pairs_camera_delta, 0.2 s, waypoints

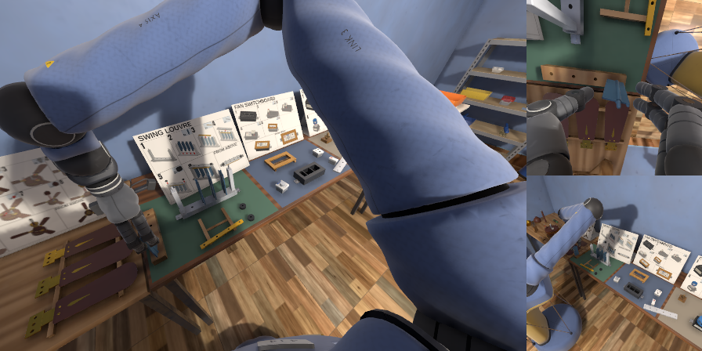R -343 161 508, 0 75 66, 61 52 -59, 68, tips 0 -46 173, 15 45 175, -15 45 175. Base. Camera 589, 0 -75 -66

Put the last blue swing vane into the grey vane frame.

position x=+0 y=+0 z=+0 rotation rx=+0.3 ry=+0.0 rz=-0.2 grip=+30 thumb thumb_x=+0 thumb_y=-22 thumb_z=+6 index index_x=+0 index_y=+16 index_z=+4 middle middle_x=+0 middle_y=+21 middle_z=+5 | base forward=+0 left=+0 turn_left=+0.0
